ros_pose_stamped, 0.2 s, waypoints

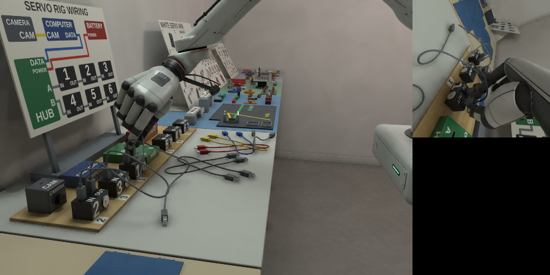R 764 3 90, 52 10 -85, 0 99 12, 0, tips 33 52 176, 32 89 178, 8 53 98, -14 52 85, -30 52 79. Base. Camera 396 795 344, 21 -94 -28, -98 -22 1
pose: {position: {x: 0.7639, y: 0.0025, z: 0.0901}, orientation: {x: 0.018, y: 0.961, z: 0.058, w: 0.269}}
gripper: {position: 0.0000}
thumb: {thumb_x: 0.0329, thumb_y: 0.0519, thumb_z: 0.1755}
index: {index_x: 0.0317, index_y: 0.0890, index_z: 0.1781}
middle: {middle_x: 0.0079, middle_y: 0.0525, middle_z: 0.0978}
ring: {ring_x: -0.0139, ring_y: 0.0523, ring_z: 0.0850}
little: {little_x: -0.0299, little_y: 0.0522, little_z: 0.0795}
base: {forward: 0.0000, left: 0.0000, turn_left: 0.000}

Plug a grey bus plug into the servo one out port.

pose: {position: {x: 0.7634, y: 0.0052, z: 0.0966}, orientation: {x: 0.006, y: 0.967, z: 0.026, w: 0.255}}
gripper: {position: 0.0015}
thumb: {thumb_x: 0.0309, thumb_y: 0.0479, thumb_z: 0.1765}
index: {index_x: 0.0307, index_y: 0.0908, index_z: 0.1781}
middle: {middle_x: 0.0079, middle_y: 0.0526, middle_z: 0.0977}
ring: {ring_x: -0.0140, ring_y: 0.0515, ring_z: 0.0857}
little: {little_x: -0.0291, little_y: 0.0523, little_z: 0.0794}
base: {forward: 0.0000, left: 0.0001, turn_left: 0.000}
